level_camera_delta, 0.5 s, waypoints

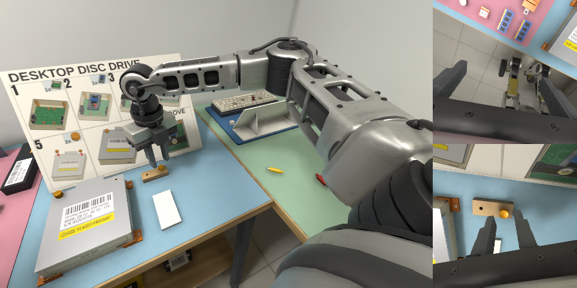R -153 339 366, 0 100 0, 68 0 73, 28. L -407 136 6, 0 100 0, 77 0 64, 110. Head -40 38. Camera 392, 0 62 79, 100 0 0

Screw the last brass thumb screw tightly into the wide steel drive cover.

R499525499500501500500 L500500500500500500500 E501500
